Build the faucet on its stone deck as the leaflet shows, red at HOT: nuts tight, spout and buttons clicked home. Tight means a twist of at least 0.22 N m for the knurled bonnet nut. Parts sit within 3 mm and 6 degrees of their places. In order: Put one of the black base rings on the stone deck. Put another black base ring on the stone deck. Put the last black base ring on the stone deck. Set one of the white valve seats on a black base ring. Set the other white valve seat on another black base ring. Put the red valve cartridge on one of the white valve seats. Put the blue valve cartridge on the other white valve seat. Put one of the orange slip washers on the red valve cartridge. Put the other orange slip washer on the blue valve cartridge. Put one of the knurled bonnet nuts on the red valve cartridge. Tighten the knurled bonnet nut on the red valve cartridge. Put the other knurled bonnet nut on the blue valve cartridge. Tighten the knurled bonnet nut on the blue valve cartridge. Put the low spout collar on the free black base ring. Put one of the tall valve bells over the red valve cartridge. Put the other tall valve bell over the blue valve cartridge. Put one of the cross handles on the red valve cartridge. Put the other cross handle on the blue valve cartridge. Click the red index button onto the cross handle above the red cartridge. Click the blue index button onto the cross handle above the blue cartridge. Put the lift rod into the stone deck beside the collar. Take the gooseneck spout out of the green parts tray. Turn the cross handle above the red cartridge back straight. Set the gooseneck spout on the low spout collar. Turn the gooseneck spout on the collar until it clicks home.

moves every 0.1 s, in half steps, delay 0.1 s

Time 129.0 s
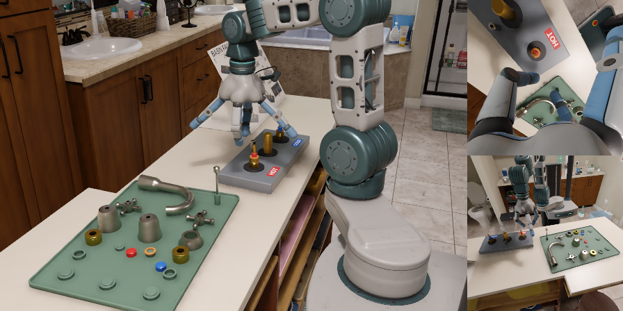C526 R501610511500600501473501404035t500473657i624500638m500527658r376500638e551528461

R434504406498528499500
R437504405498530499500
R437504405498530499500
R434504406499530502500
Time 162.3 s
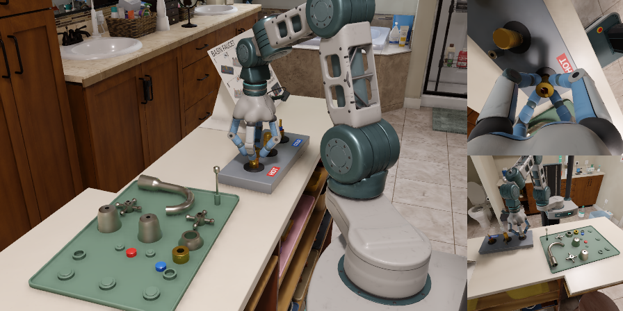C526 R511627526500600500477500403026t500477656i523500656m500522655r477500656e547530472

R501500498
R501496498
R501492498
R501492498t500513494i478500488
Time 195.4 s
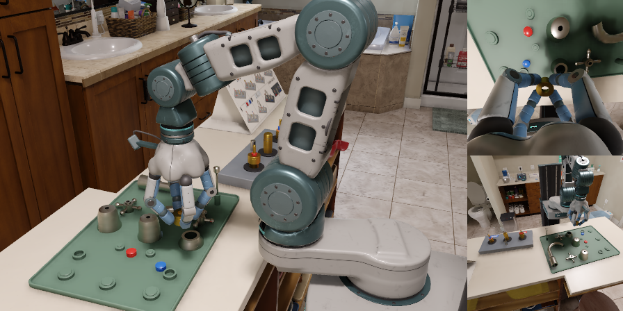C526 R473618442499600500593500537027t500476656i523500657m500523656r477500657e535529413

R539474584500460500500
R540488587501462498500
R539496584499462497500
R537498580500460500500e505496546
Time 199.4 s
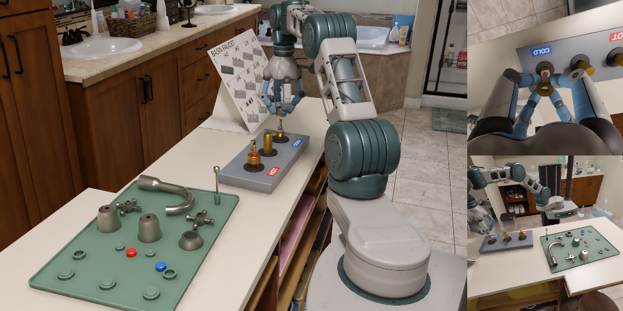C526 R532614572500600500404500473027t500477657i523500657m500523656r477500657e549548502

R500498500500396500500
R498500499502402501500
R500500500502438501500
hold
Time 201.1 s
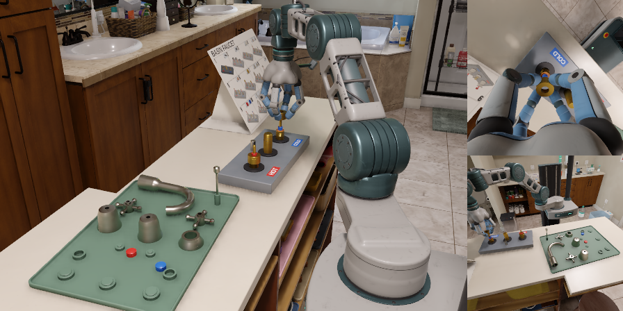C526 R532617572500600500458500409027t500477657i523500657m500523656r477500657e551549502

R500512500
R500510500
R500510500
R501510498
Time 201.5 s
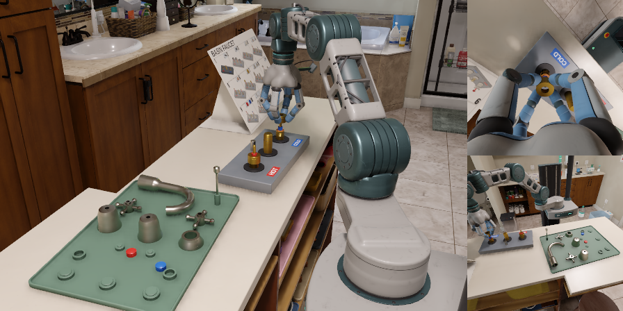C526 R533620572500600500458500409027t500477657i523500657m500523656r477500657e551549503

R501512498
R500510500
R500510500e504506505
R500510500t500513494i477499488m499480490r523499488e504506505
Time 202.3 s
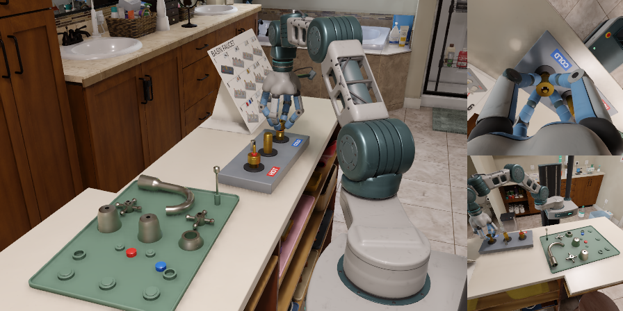C526 R532625572500600500458500409027t500477657i523500657m500523656r477500657e552550503

R501510498i477499488m499480490r523499488
R501512498i477499488m499480490r523499488
R500514500i477499488m499480490r523499488
R500498500i477499487m499481490r523499487
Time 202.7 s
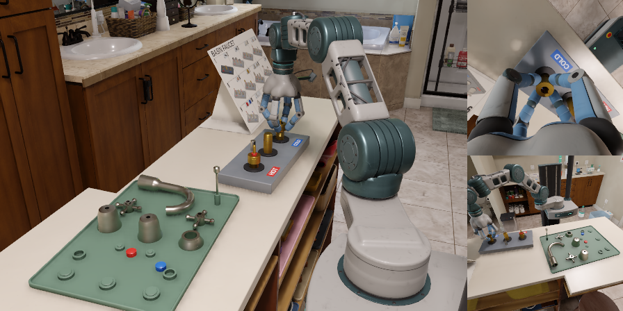C526 R533626572500600500458500409027t500476657i523500657m500522656r477500657e552550503

Ri477499487m499481490r523499487
Ri477499487m499481490r523499487
Ri477499487m499481490r523499487
Ri477499487m499481490r523499487
Ri477499488r523499488
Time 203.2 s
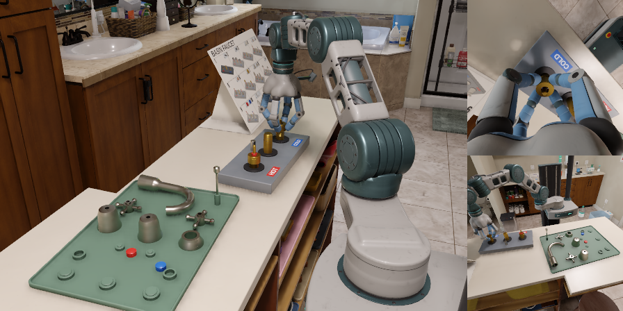C526 R533626572500600500458500409027t500476657i523500657m500522656r477500657e552550503

R500502500i477499488r523499488
R500506500i477499488r523499488
R498510499i477499487m499481490r523499487
R498510499i477499487m499481490r523499487
R500510500i477499488m499481491r523498488
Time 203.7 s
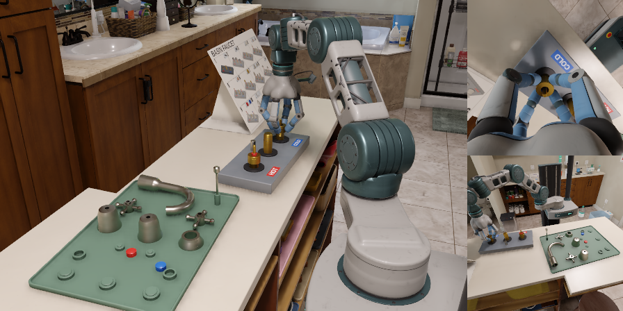C526 R532628572500600500458500409027t500476657i523500657m500522656r477500657e552551503

R500508500i477498488m499481491r523498488
R500504500i477498488m499481491r523498488
Ri477498487m499480490r523498488
Ri477498487m499480490r523498487
Ri477498487m499480490r523498487
R500502500500520500500i477498488m499480490r523498488
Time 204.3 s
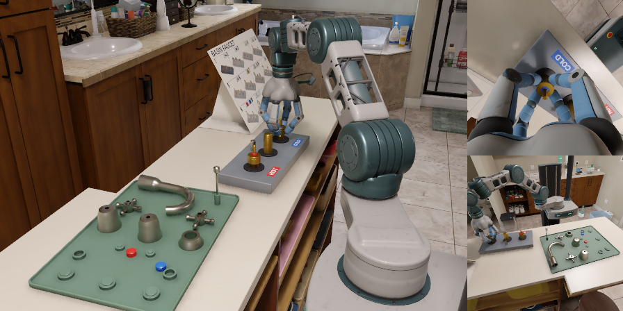C526 R532629572500600500458500409027t500477656i523500657m500523656r477500657e552551504

R500502500500564500500i477498488m499480490r523498488
R500502500498598499500i477498487m499480490r523498488
R500502500498610499500i477498487m499480490r523498487
R500502500500612500500i477498487m499480490r523498488
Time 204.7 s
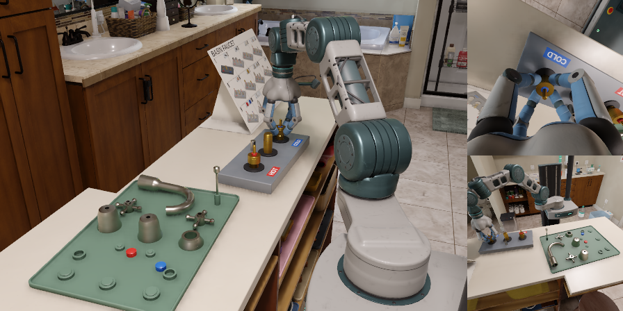C526 R532629572500600500425500434027t500477656i523500657m500523656r477500657e551551504

R500502500500614500500i477498487m499480490r523498488
R501502498498614499500i477498487m499480490r523498488
R501500498498612499500i477498488m499480490r523498488
R501500498500612500500i477498488m499480490r523498488
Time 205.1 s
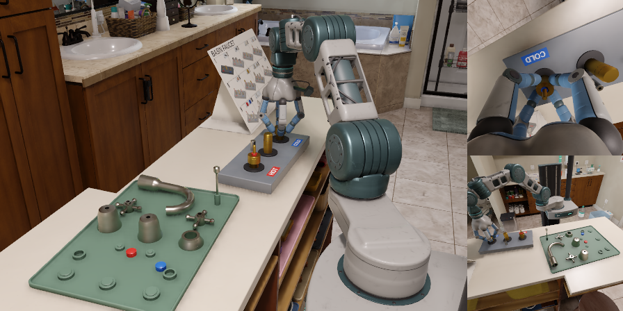C526 R532629572500600500401500511027t500477656i523500656m500523656r477500657e548550503

R501500498500612500500i477498488m499480490r523498488
R501500498498612499500i477498488m499480490r523498488
R501500498498612499500i477498487m499480490r523498487e497502501
R501500498500612500500i477498487m499480490r523498487
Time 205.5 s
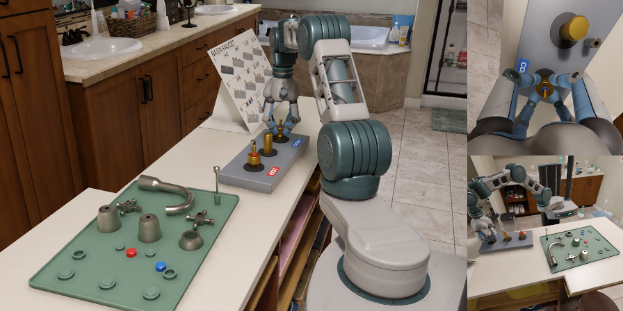C526 R532629572500600500441500581027t500477656i523500657m500523656r477500657e546549503

R501500498500612500500i477498488m499480490r523498488
R499500497500612500500i477498487m499480490r523498488
R499500497500612500500i477498487m499480490r523498488
R499500497500612500500i477498487m499480490r523498488
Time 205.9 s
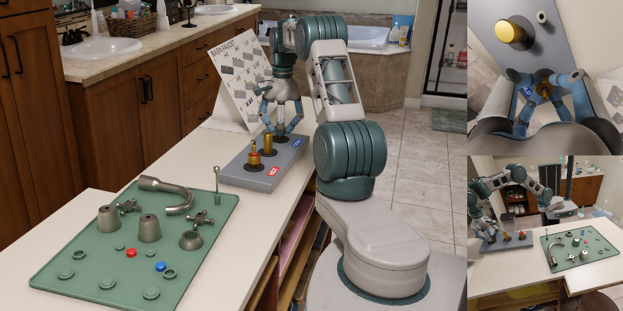C526 R533629572500600500520500598027t500477656i523500657m500523656r477500657e545549502

R499500497500612500500i477498487m499480490r523498488
R498500499500612500500i477498487m499480490r523498488
R498500499500612500500i477498487m499480490r523498488
R498500499500612500500i477498487m499480490r523498488
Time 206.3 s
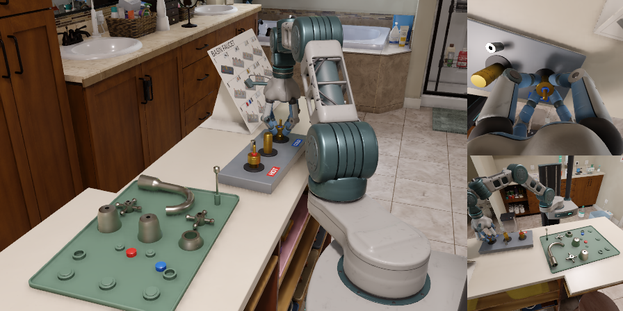C526 R533629572500600500586500551027t500477656i523500656m500523656r477500657e542550502

R498500499500612500500i477498487m499480490r523498488
R498500499500612500500i477498487m499480490r523498488
R498500499500612500500i477498487m499480490r523498488
R498500499500590500500i477498487m499480490r523498488
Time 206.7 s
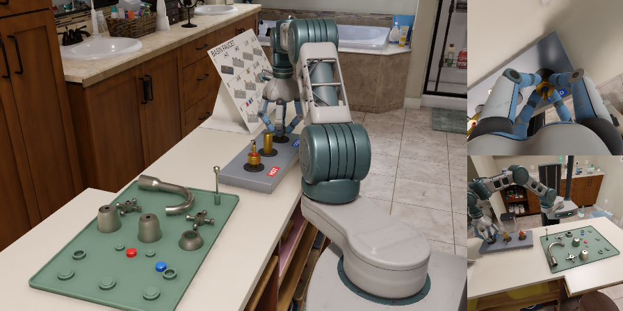C526 R533629572500600500596500471027t500477656i523500656m500523656r477500657e540551501

R500500500500548500500i477498487m499480490r523498488
Ri477498487m499480490r523498488
Ri477498488m499480490r523498488
Ri477498488m499480490r523498488
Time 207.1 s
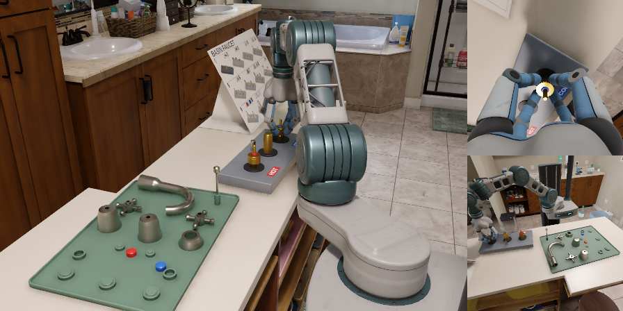C526 R533629572500600500575500434027t500477656i523500656m500523656r477500657e539552501

R498500499t500507497i487499494m499489495r513499494
R497500501500496500500t500501500i499500500m500499500r501500500
Rt500498500i502500500m500502500r498500500
R497500501500496500500t500496500i504500500m500504500r496500500
R497502501500492500500
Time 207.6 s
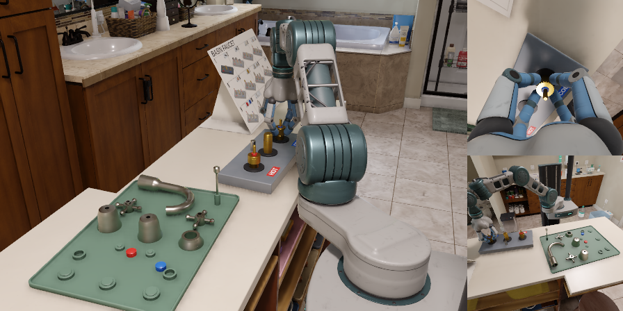C526 R532629572500600500576500435030t500475657i525500657m500524657r476500657e539552501

R500500500500486500500
R500500500500466500500
R500500500500430500500r498500500
R500500500500402500500t500499500i501500500m500502500r498500500
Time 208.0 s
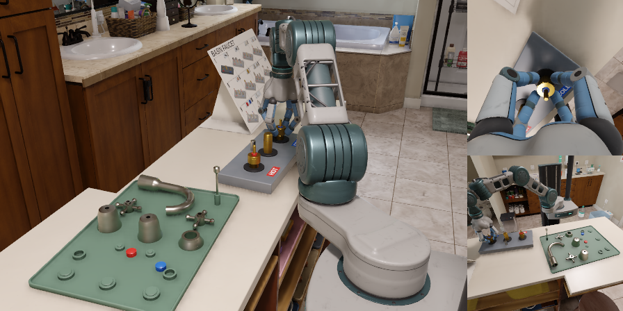C526 R532629572500600500585500447036t500472657i528500657m500527657r473500657e539552501

R502500501502392501500r498500500
R500498500502390501500
R501498498500390500500t500499500i501500500
R500500500500390500500t500499501i501500501m500501501
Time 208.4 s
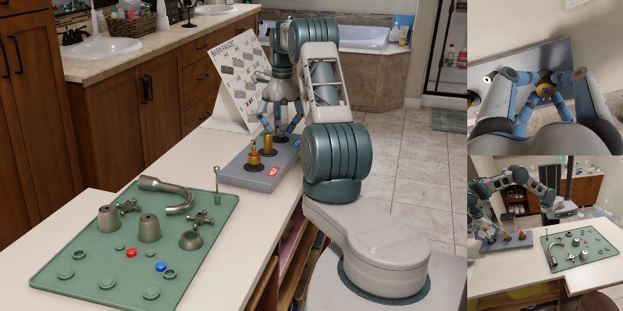C526 R532629572500600501598500520038t500471657i528500657m500529657r471500657e541551501

R502500501500390500500
R500500500500390500500
R498500499500390500500i501500500r499500500
R500500500500392500500e520498506
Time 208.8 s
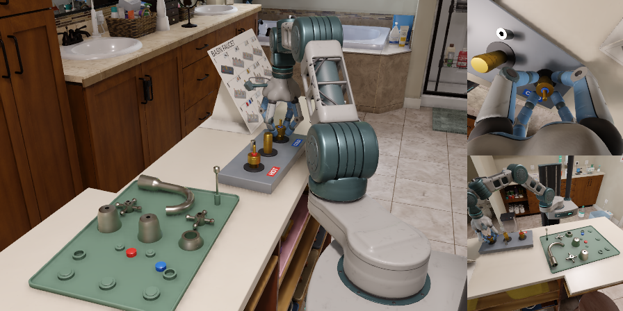C526 R532629572500600501552500585041t500470658i529500658m500530658r471500657e543550502

R500500500500392500500
R503500499499390502500
R498500499500390500500
R498500499500390500500
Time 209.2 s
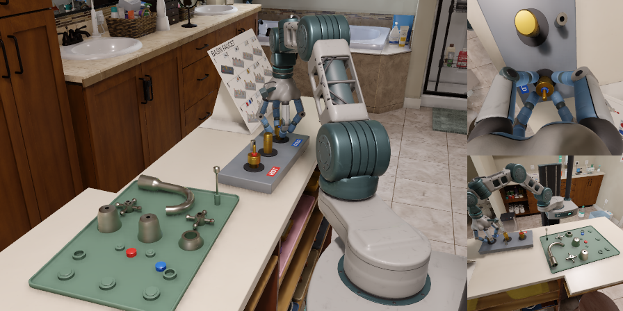C526 R532629572499600500474500597041t500470658i530500657m500530658r470500657e546550503

R500500500500390500500
R500500500500390500500
R500498500500392500500
R500498500500392500500
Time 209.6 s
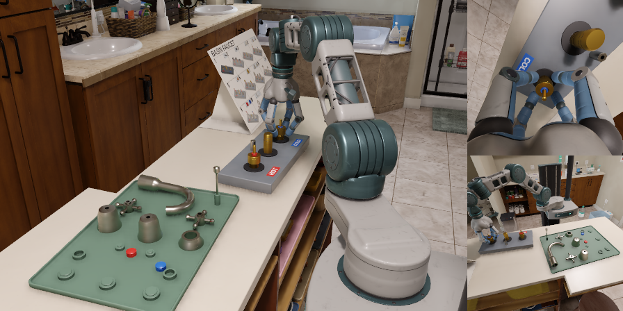C526 R532629572499600500412500547041t500470658i530500657m500530658r470500657e548550503

R500500500500390500500
R500500500500390500500
R500500500500390500500
R500500500500390500500
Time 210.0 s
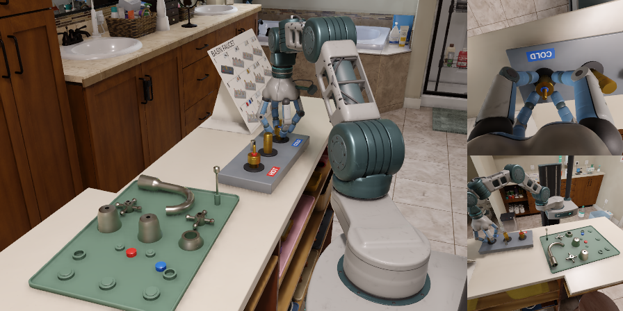C526 R532629572500600499405500469041t500470658i530500657m500530658r470500657e550551504

R500500500500390500500
R500500500502412501500
R500500500502454501500
hold
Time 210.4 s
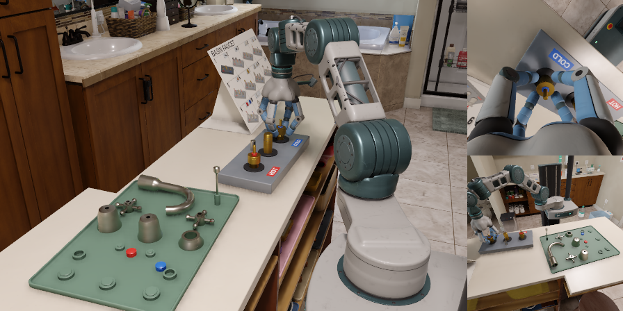C526 R532629572500600500453500412041t500470658i530500657m500530658r470500657e551551504

hold
R498500499500502500500t500505500i495500500m500495500r504500500
R500500500500504500500
R500500500500506500500t500506500i495500500m500494500r504500500
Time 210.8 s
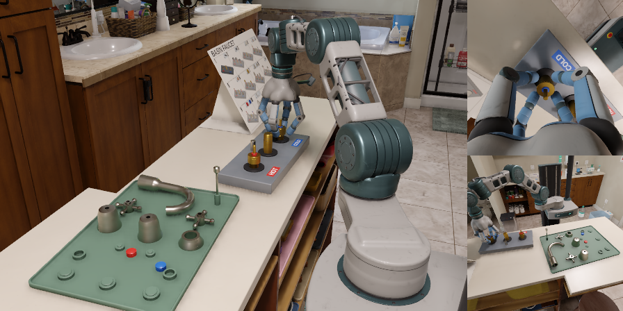C526 R532629572500600500458500409039t500471658i530500657m500529658r470500657e551551504

R500500500500506500500t500505500i495500500m500494500r504500500
R500500500500510500500t500501500i499500500r504500500
R500500500500522500500m500499499r504500500
R498500499500556500500t500507497i491500496m500490496r507500497
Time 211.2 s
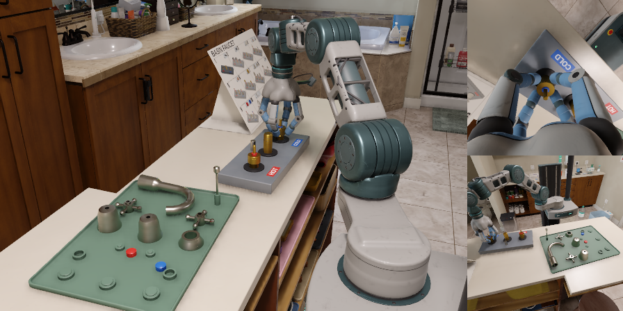C526 R532629572500600500453500412030t500476658i526500658m500525658r475500657e551551504

R500500500500590500500t500513494i483500492m500483491r513500493
R500500500498606499500i482500492m500482492r513500493e497500501
R498498499498610499500t500513494i481500492m500481491r515500493
R498498499500610500500t500515493i478500489m500478489r518500491
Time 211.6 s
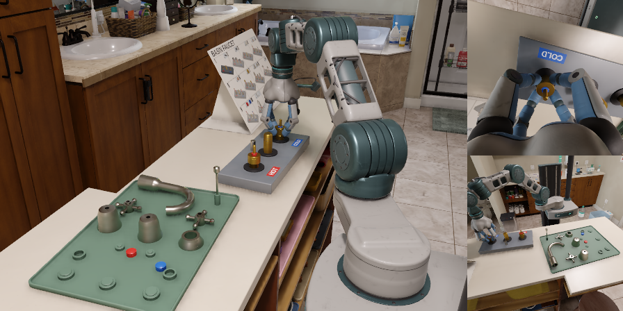C526 R532630572500600500413500451027t500477657i524500657m500523657r478500656e550551504

R498498499500610500500t500517492i477500488m500476487r520500490
R498498499500610500500
R498498499500610500500
R498496499500610500500t500516492
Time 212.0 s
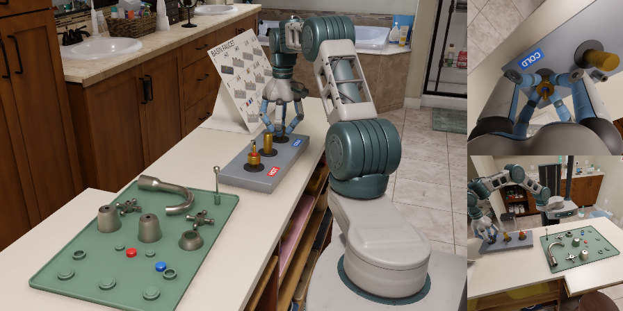C526 R532630572500600500405500531026t500477657i524500657m500523657r478500656e548550504

R498496499500610500500
R498496499500610500500
R498496499500608500500
R496496498500608500500
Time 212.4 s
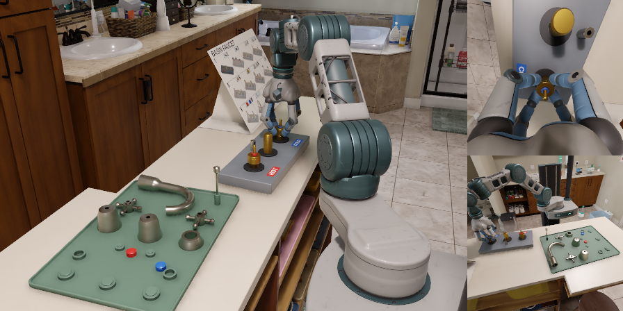C526 R533630572499600500457500590026t500477657i524500657m500523657r478500656e546549503

R496496500500610500500
R497496501500610500500
R497496501500610500500
R497496501500610500500
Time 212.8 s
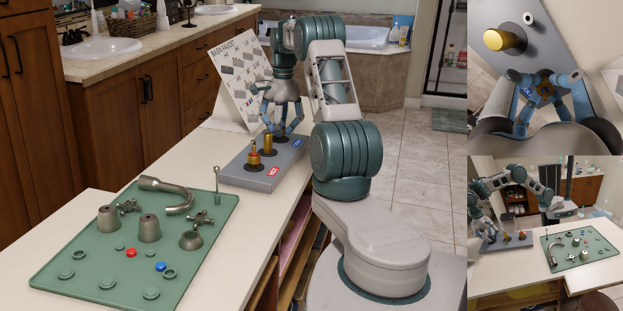C526 R533630572499600500536500593026t500477657i523500657m500523657r478500656e544550502

R497496501500610500500
R497496501500608500500
R497496501500608500500
R497496501501610498500
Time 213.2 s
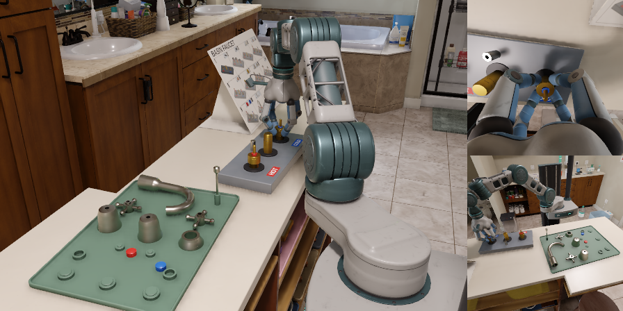C526 R533630572499600500593501538026t500477657i523500657m500523657r478500656e541551502

R497496501501610498500
R497496501500610500500e498502499
R497496501500602500500
R499496502500564500500
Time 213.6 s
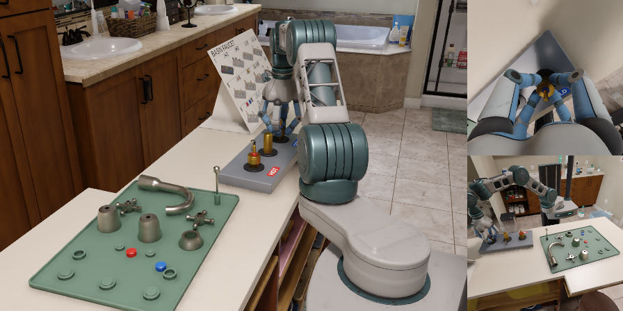C526 R532630572500600500591500458026t500477657i524500657m500523657r478500656e539552501

R499496502502524501500
hold
hold
R498496499500496500500t500512495i482499492m500481491r515499493
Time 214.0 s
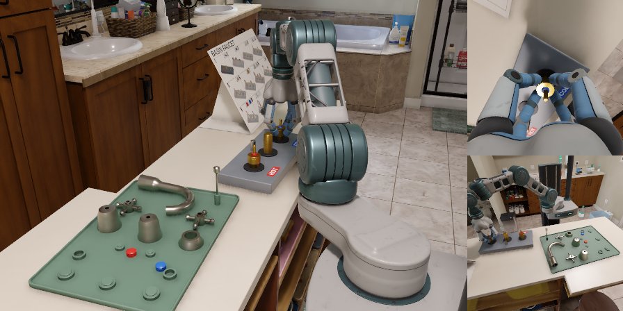C526 R532630572500600500575500434026t500477657i523500657m500523657r478500656e539552501

R498498499t500504499i494500498m500493498r505500498
R498498499500494500500t500499500i501500500m500501500r499500500
R498498499500492500500t500497500i503500500m500503500r497500500
R500498500500488500500t500495499i505500499m500505499r495500499
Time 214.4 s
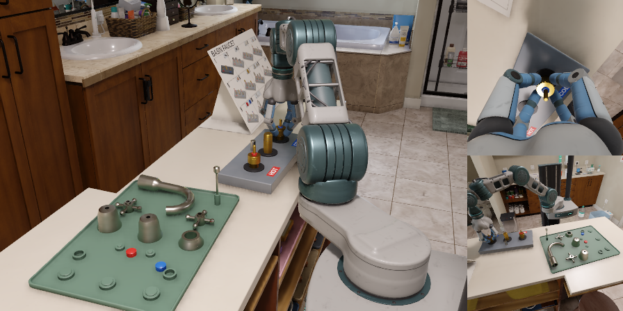C526 R532630572500600500577500436028t500476658i525500658m500524658r477500657e539552501

R500500500500478500500t500494499i505500499m500506499r493500500
R500500500500444500500t500496500r495500501
R502500501500410500500i501500500m500502500
R503500499500394500500
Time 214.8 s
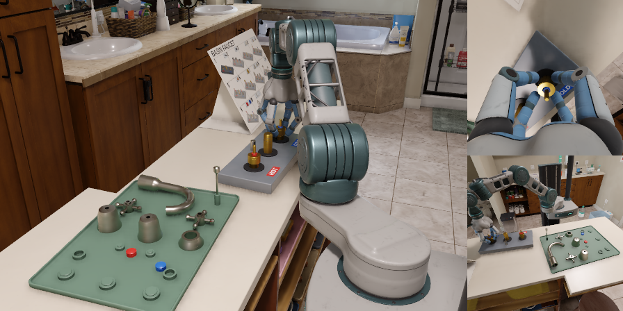C526 R532630572500600500589500454040t500471657i530500657m500530657r471500656e539551501

R501500498500392500500
R500500500500390500500
R500500500499390502500
R500500500499390502500
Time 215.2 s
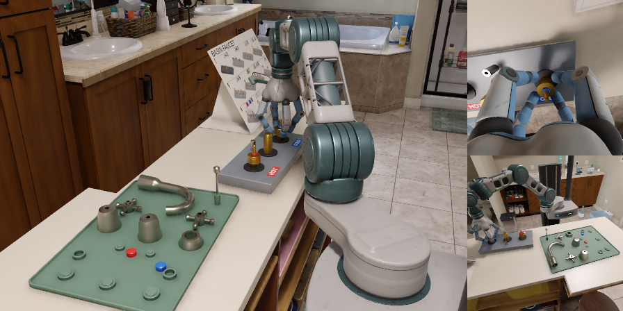C526 R532629572500600500595500532041t500470657i530500657m500530657r470500657e541550502

R501500498500390500500
R498500499500390500500
R500500500500392500500
R502500501500392500500
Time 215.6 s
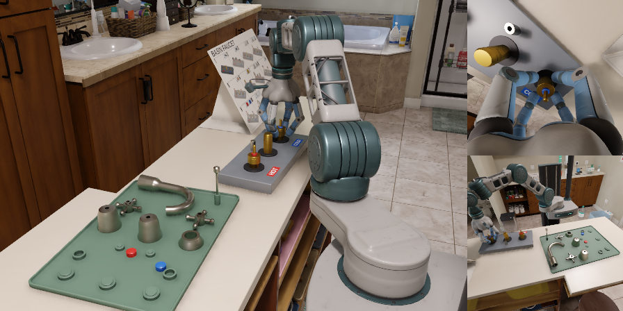C526 R532630572500600500542500591041t500470657i530500657m500530657r470500657e543550502

R500498500500390500500
R500498500499390502500
R500500500499390502500
R500500500500390500500
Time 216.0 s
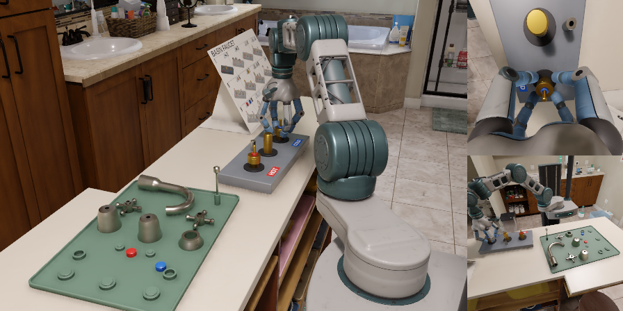C526 R532629572500600500463500593041t500470657i530500657m500530657r470500657e545550503

R498500499500390500500
R500500500500392500500
R500500500500392500500
R500500500500390500500e518504500
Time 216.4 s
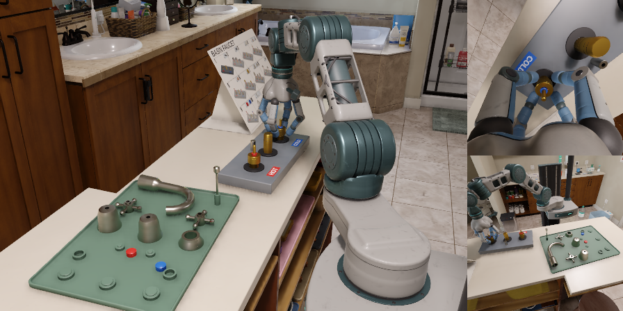C526 R532630572500600499407500537041t500470657i530500657m500530657r470500657e547550503

R500500500500390500500
R503500499500390500500
R498500499502390501500
R498500499501392503500
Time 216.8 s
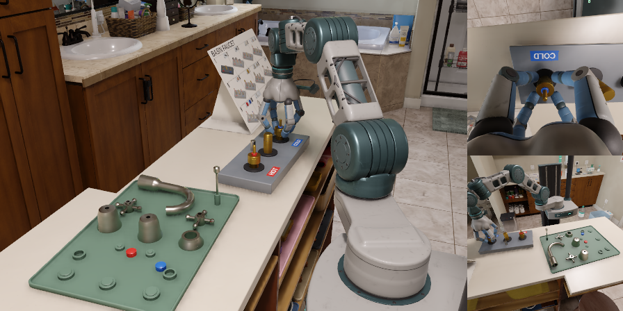C526 R532630572500600499410500457041t500470657i530500657m500530657r470500657e550551504

R502498501500398500500
R502500501500436500500
R498500499500476500500
hold
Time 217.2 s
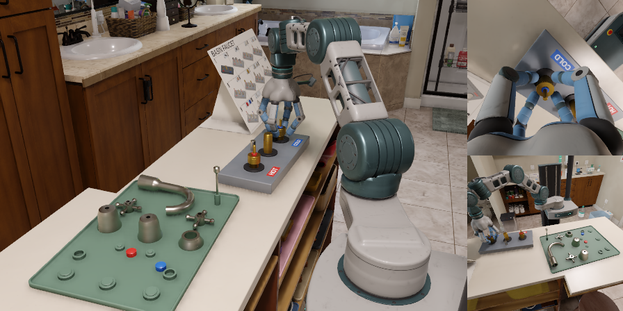C526 R532630572500600500457500410041t500470657i530500657m500530657r470500657e552551504

hold
R500500500500504500500t500504500i496500500m500495500r505500500
R498500499500504500500
R500500500500504500500t500505500
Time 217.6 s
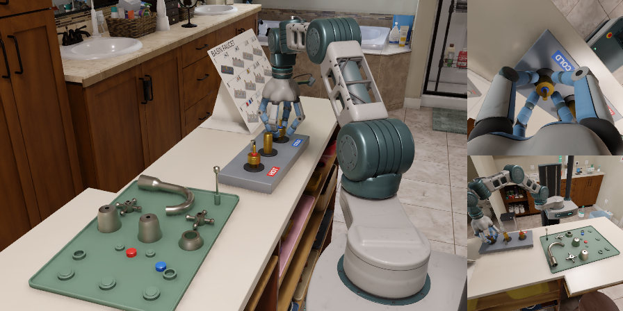C526 R532630572500600500457500410040t500471657i529500657m500529657r471500657e552551504

R500500500500506500500t500505500i496500500m500495500r505500500
R500500500500512500500t500499500i496500500m500496500r504500500
R498500499500522500500i499500500
R498500499500556500500t500506497i492500496m500492496r508500496
